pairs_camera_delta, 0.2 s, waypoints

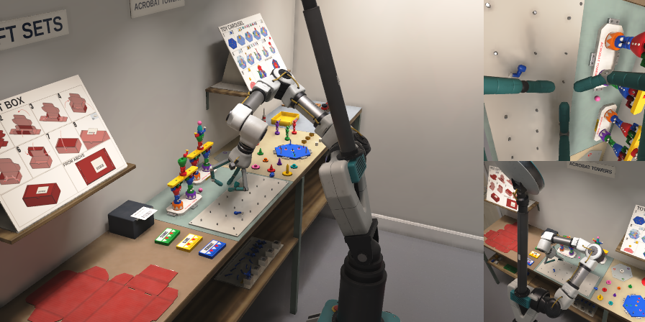R -66 110 2027, -38 75 55, -54 -66 52, 29, tips 0 -21 167, 18 10 167, -18 10 168. Camera 1002, 0 -91 -40

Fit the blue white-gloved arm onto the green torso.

position x=+18 y=+22 z=-1 rotation rx=-0.6 ry=-6.2 rz=-12.0 grip=-1 thumb thumb_x=+0 thumb_y=+0 thumb_z=+0 index index_x=+0 index_y=+0 index_z=+0 middle middle_x=+0 middle_y=+0 middle_z=+0
